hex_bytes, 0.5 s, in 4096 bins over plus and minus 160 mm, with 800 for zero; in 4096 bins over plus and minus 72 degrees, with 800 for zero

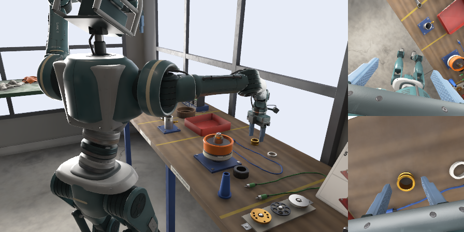R 405 526 1135, 0 100 0, 39 0 -92, 62. L -203 38 1246, 0 100 0, 91 0 -41, 110. Base. Camera 568, 0 35 94, 100 0 0

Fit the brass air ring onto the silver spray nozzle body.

7FC80588C8008008006F0800800800800800800000800800800
